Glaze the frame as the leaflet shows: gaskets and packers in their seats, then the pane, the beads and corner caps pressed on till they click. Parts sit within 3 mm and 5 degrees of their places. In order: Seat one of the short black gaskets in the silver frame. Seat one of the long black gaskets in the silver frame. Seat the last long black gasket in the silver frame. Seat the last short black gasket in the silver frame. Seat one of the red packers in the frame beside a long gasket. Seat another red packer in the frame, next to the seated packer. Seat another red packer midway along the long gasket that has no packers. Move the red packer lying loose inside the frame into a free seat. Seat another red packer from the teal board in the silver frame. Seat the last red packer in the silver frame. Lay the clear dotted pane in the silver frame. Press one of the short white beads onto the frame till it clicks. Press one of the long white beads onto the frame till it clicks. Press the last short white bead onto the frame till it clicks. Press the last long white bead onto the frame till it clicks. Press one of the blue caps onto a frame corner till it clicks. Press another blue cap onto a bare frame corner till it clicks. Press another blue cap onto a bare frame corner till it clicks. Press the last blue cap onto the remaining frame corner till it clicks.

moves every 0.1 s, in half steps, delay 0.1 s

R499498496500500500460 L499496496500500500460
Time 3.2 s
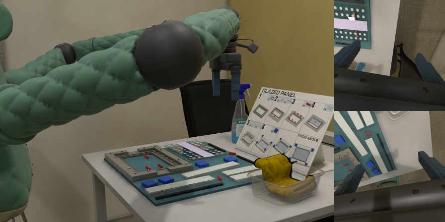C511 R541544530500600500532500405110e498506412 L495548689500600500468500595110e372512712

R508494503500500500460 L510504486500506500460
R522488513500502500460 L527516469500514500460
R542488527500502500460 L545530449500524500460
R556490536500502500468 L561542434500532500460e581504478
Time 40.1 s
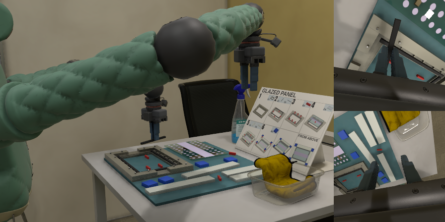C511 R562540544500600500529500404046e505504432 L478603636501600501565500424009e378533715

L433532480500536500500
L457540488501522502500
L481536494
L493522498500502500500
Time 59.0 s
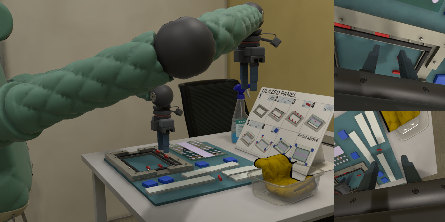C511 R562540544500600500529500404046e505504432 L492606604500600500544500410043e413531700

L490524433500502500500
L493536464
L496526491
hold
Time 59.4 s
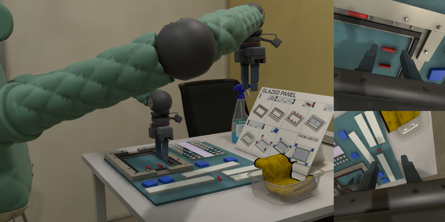C511 R562541544500600500529500404046e505504432 L491612595500600500543500410046e419533696

hold
hold
L497508499500500500497
L497516499500498500497
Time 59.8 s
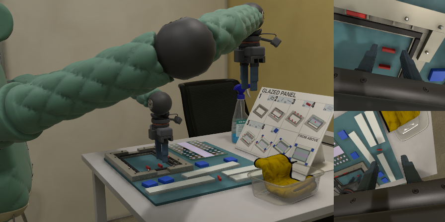C511 R562540544500600500529500404046e505504432 L491612595500600500543500410046e419533696

L497520499
L498516501
L498508501
hold
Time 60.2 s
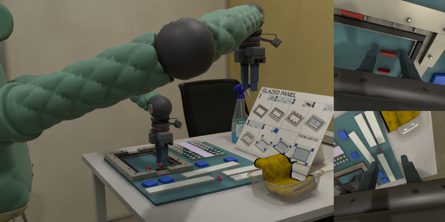C511 R562541544500600500529500404046e505504432 L491617595500600500544500410043e420536696

hold
L497498499500500500482
hold
hold
hold
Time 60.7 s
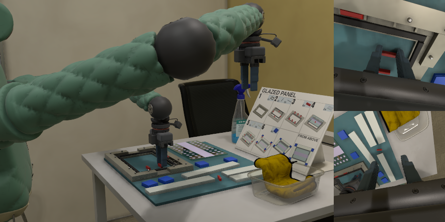C511 R562541544500600500529500404046e505504432 L491617595500600500544500410029e420536696

hold
L498498501500500500493
L498498501500500500504
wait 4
L493468498e501486497
L483442500e491472504
L453430501e473470514
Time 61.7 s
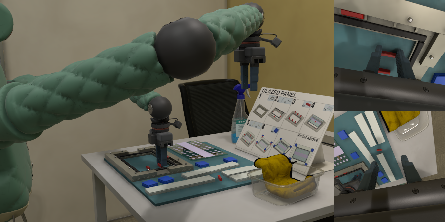C511 R562541544500600500529500404046e505504432 L490615595500600500544500410029e419535696

L420442502e459480522
L397462505500502500500e449490528
L391488505e449502528
L397508505500502500500
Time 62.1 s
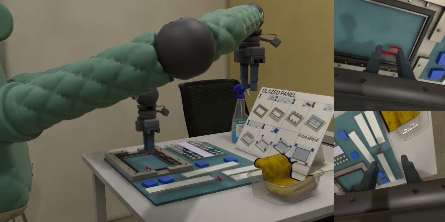C511 R562540544500600500529500404046e505504432 L476604596501600500544500410029e410529701

L413522503
L445532501
L477534500501498502500
L491524499
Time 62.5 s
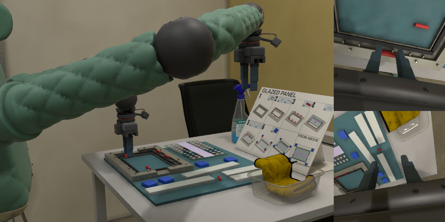C511 R562540544500600500529500404046e505504432 L459608596501600500543500410029e401532706

hold
hold
hold
hold
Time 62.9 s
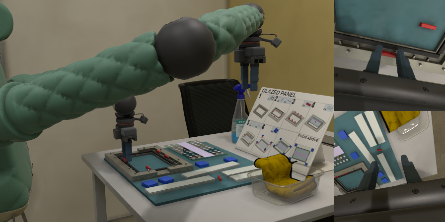C511 R562541544500600500529500404046e505504432 L458611596500600500544500410029e402534706

L496504501
L494510502
L496514501
L497514499
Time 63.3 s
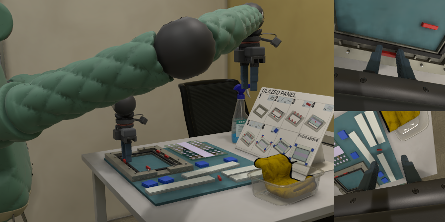C511 R562541544500600500529500404046e505504432 L457612597500600500544500410029e401534707

L497508499
L497502499
hold
hold
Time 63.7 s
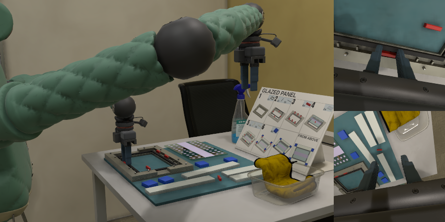C511 R562540544500600500529500404046e505504432 L457615597500600500544500410029e401536707

L499498498500500500510
L499498498500500500508
hold
hold
L498490501e503494497
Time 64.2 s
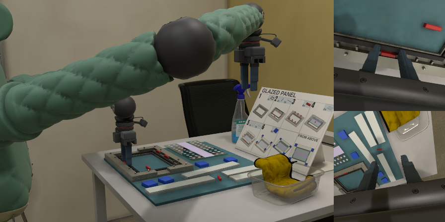C511 R562541544500600500529500404046e505504432 L457615597500600500544500410037e401536707

L500478500e500486500
L509464495
L524454489
L547458482500500500509
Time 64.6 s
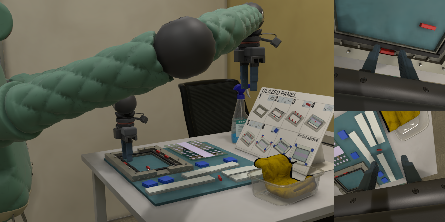C511 R562540544500600500529500404046e505504432 L459610596500600500544500410037e401533706

L570476476
L582496473e566498465
L577510473500502500500e565504463
L559522480
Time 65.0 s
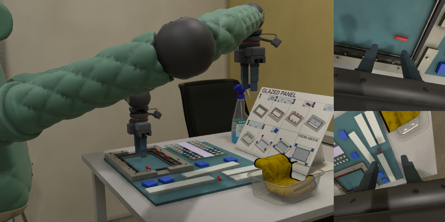C511 R562541544500600500529500404046e505504432 L474606592500600500544500410046e411530701

L532530488
L511526496
L502512499
hold
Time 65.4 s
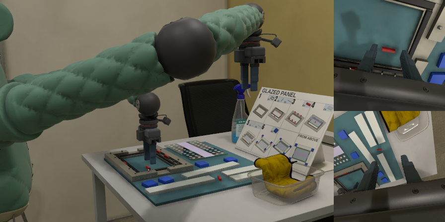C511 R562541544500600500529500404046e505504432 L480612590500600500543500410046e418532697

L497498499
hold
hold
L496508500500498500497
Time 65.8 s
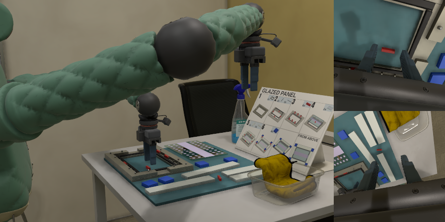C511 R562541544500600500529500404046e505504432 L480612590500600500543500410046e418533697

L496516500500496500497
L496522500
L497518499
hold
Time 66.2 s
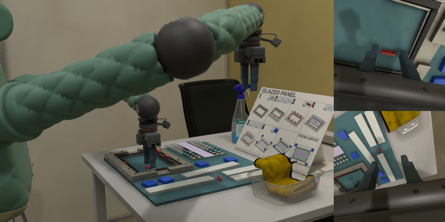C511 R562541544500600500529500404046e505504432 L480616590500600500544500410043e419535697

L498500501
hold
L498498501500500500482
hold
hold
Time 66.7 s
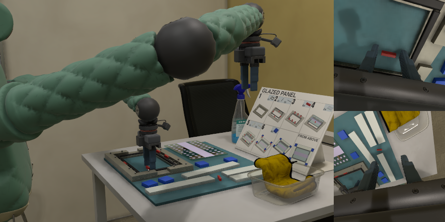C511 R562540544500600500529500404046e505504432 L480617590500600500544500410031e419536697

hold
hold
L497496499500500500493
L497496499500500500504
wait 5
L494474502
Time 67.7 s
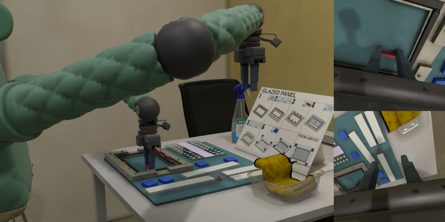C511 R562541544500600500529500404046e505504432 L480617590500600500544500410029e419536697

L488448509e487476505
L471434524e464468518
L449436541500498500500
L429458557
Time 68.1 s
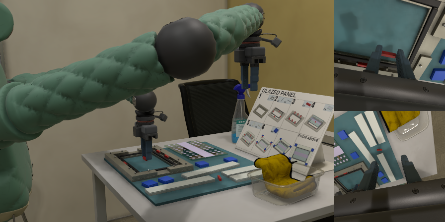C511 R562541544500600500529500404046e505504432 L474605594500600500545500411029e410529701

L420480566500498500500
L415496570500498500500e394512548
L420500566
L428510559501498502500
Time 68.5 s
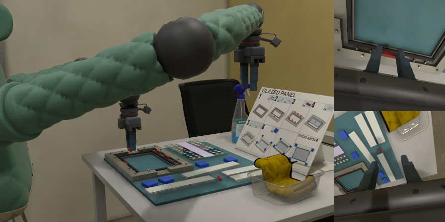C511 R562540544500600500529500404046e505504432 L457603608501600500546499411029e387531712

L444524545
L464534524
L484534508500502500500
L496520500
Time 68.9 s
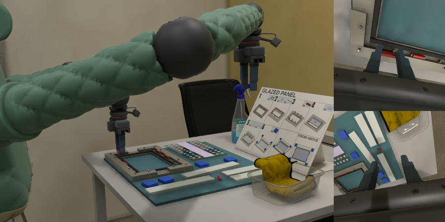C511 R562540544500600500529500404046e505504432 L449610615500600500546500411029e377536715

hold
hold
hold
hold
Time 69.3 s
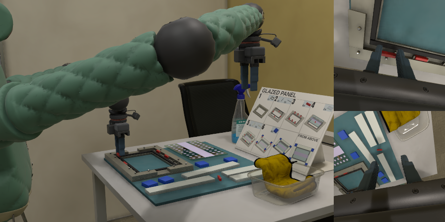C511 R562541544500600500529500404046e505504432 L449611615500600500546500411029e376537716

L496504500502502499500
L496512500
L495518498
L497516497e510504498
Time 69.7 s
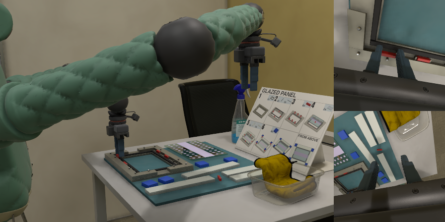C511 R562540544500600500529500404046e505504432 L448613615500600500545500411029e376538716

L499508498
L499500498
hold
hold
R512518510 L499500498500500500510
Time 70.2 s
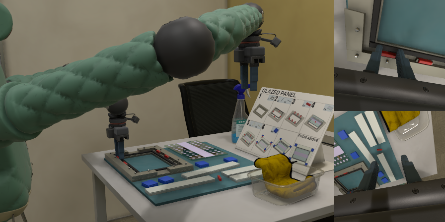C511 R562540544500600500529500404046e505504432 L448615615500600500545500411029e377538716

R527538522 L499496498500500500508
R541560534 L499482498
R550570541 L501464502500498500500
R551578545e529540570 L507446512500484500500
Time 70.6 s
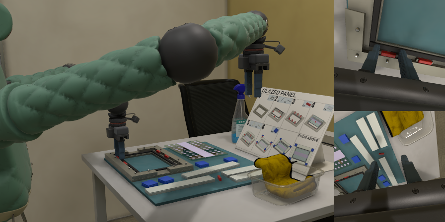C511 R567548549500600500529500404046e508507437 L449614615500600500545500411037e376537716

R553578544e526538574 L514442527500468500481
R554578546 L522456541500452500500
R554580546 L527480550500444500500
R554578546 L531492554500440500500e481504505
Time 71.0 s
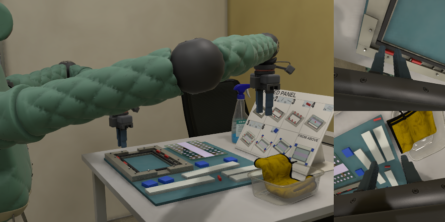C511 R580567560500600500529500404046e514517454 L452603622500600500566500425018e370534717

R554580546 L529492555500440500500e484496502
R550582541 L529490553500440500500
R543584535 L529492553502440499500
R534586523 L531492553502440499500
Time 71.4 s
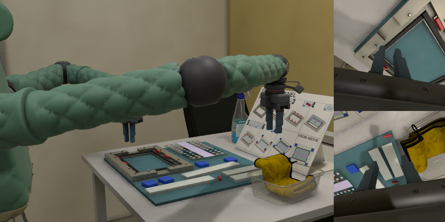C511 R590583569500600500529500404046e516524465 L458603632500600499590500456018e366534717

R522586513 L531492554500440500500
R511582500 L531492553500440500500
R502578495 L528492551502440499500e502498499
R499564492 L527492550502442499500e506494498
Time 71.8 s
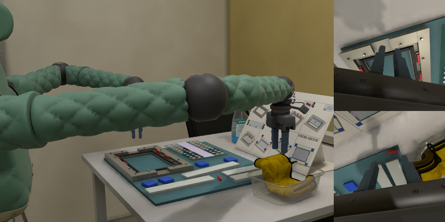C511 R595601572500600500529500404046e518535472 L465602644500600499600500499018e363535718

R499546492e503532520 L527492550500444500500
R498524494e501518519 L522492541500454500500
L516494530500466500500
L508496514502484499500
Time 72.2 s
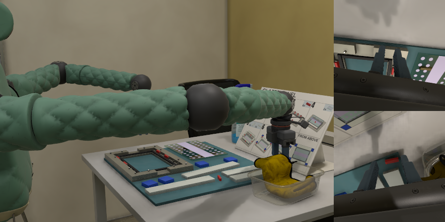C511 R596612571500600500529500404046e518539471 L470601655500600500593500537018e361534718

L503496503502494499500
L499496496
hold
hold
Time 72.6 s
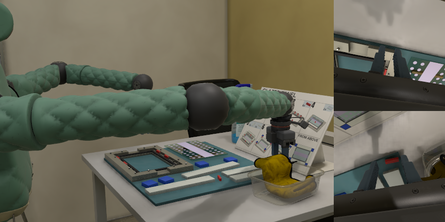C511 R596612571500600500529500404046e518539471 L471601657500600500589500545018e361534718

hold
R499496496
R500496494
hold
hold
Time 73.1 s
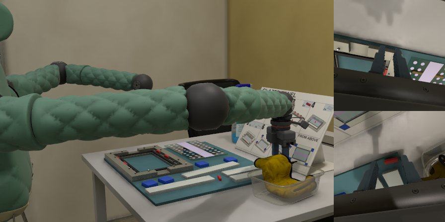C511 R596612571500600500529500404046e518539471 L471601657500600500590500545018e361534718

hold
R499506496500500500497
R500516494
R500520494
R499516496
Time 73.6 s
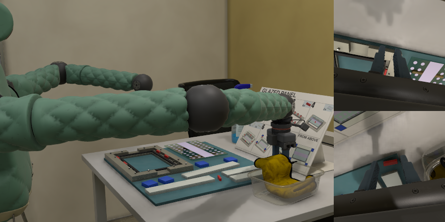C511 R596615570500600500529500404043e518541471 L471601657500600500590500545018e361534718

R497508497
hold
hold
R499498498500502500482
R499498498
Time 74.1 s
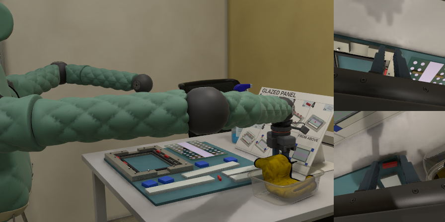C511 R596617570500600500529500404043e518541471 L471601657500600500590500545018e361534718

hold
hold
hold
R499496498500500500493
R499496498500500500504
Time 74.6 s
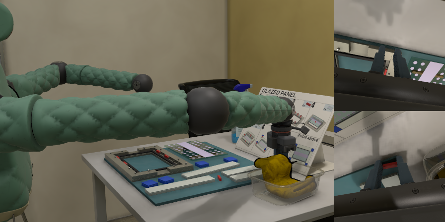C511 R596617570500600500528500404029e518541471 L471601657500600500590500545018e361534718

hold
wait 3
R493468498
R482440498
R455426500502498499500
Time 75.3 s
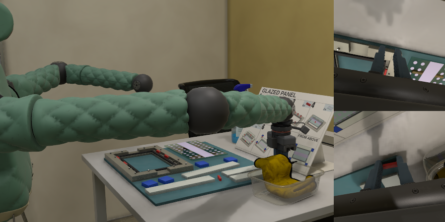C511 R595613570500600500528500404029e518538469 L471601657500600500590500545018e361534718

R425436500
R401456503501496502500
R389480506499496503500e496482472
R383496506499496503500
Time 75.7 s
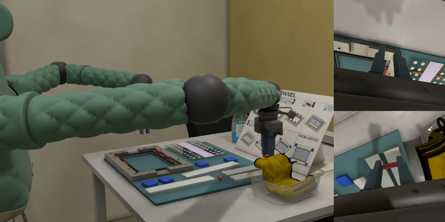C511 R582602571501600500530500405029e517533461 L471600657500600500590500545018e361534718

R383498506501496502500
R383500506501496502500
R383498506501496502500
R381498507501496502500e498498490
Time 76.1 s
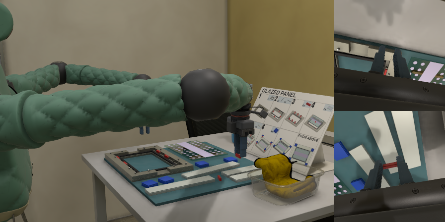C511 R558602572501600500533500405029e516530453 L471601657500600500590500545018e361534718

R383498506501496502500e499494496
R383498506498496501500
R381498507498496501500
R383498506501496502500
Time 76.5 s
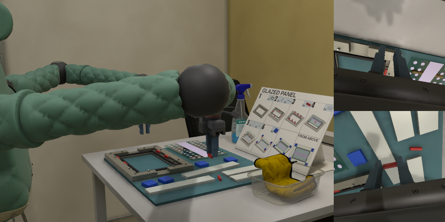C511 R531602574501600500536500407029e515526450 L471601657500600500590500545018e361534718

R380498505501496502500e501496515
R383498506501496502500e502496523
R385498507e503494525
R383500506500496500500
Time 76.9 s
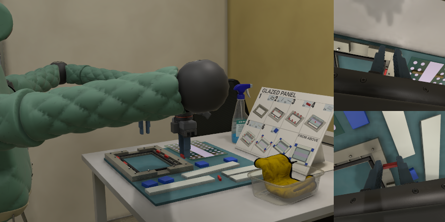C511 R509602575500600500538500407029e515525451 L471601657500600500590500545018e361534718

R384498505500496500500
R383498506501496502500
R387500506501496502500e503498548
R399514504e503502552
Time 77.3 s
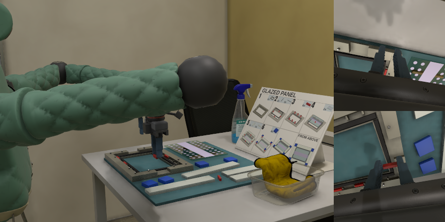C511 R485602577501600500540500409029e515523457 L471601657500600500590500545018e362534718

R418526503500498500500
R449536502501496502500
R478538500
R495524498
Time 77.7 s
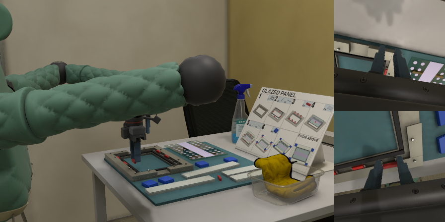C511 R467608578500600500543500410029e516525466 L471601657500600500590500545018e362534718

hold
hold
hold
R496504500500498500500
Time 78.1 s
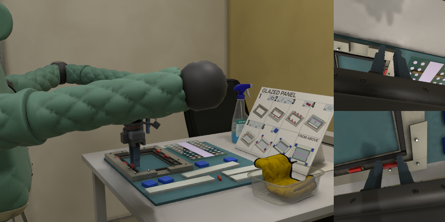C511 R467611578500600500543500410029e517526466 L471601657500600500590500545018e362534718

R496508501
R496512501500498500500
R496512500
R496512500
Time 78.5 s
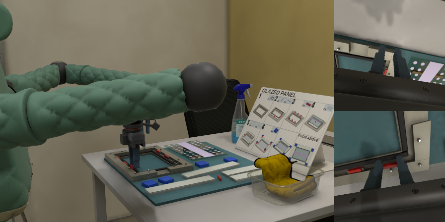C511 R467612579500600500544500410029e517527467 L471601657500600500590500545018e362534718

R497510499
R499506498
hold
hold
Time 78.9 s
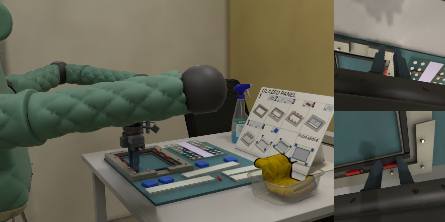C511 R466615579500600500544500410029e517529468 L471601657500600500590500545018e362534718

R499502498500500500510
R499502498500500500508
hold
hold
R499494498
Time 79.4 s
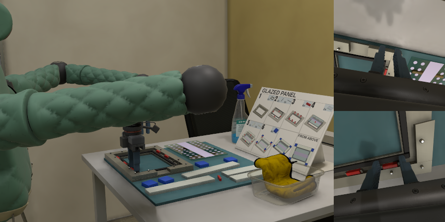C511 R466615579500600500544500410037e517529468 L471601657500600500590500545018e362534718

R499476498
R512456493e495476491
R534440487502504499500
R560448477500510500509
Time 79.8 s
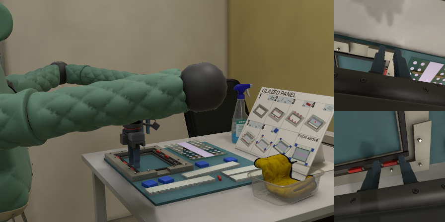C511 R467610579500600500544500410037e517526467 L471601657500600500590500545018e362534718

R585472470500514500500
R601490466500514500500
R607498466500514500500e495510442
R602498466500514500500
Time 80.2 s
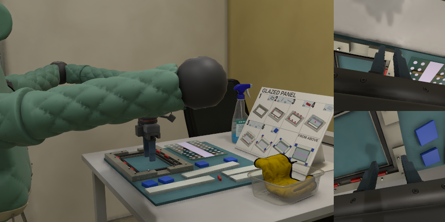C511 R486604573499600500535501407046e515524451 L471601657500600500590500545018e362534718

R602496466499514498500
R604498465499514498500
R605498467499514498500e496510472
R605498467500516500500
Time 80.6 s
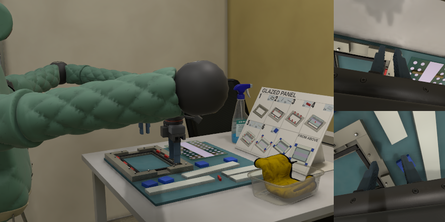C511 R509604566500600500526500403046e513526441 L471601657500600500590500545018e361534718

R603496468502516499500
R601504466501514497500
R593514469499512498500
R572528475499510498500e504518505
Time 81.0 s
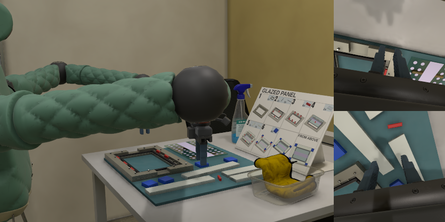C511 R528604560500600500516501401046e513528436 L471601657500600500590500545018e361534718

R541540484
R512534493
R503518497500502500500
hold
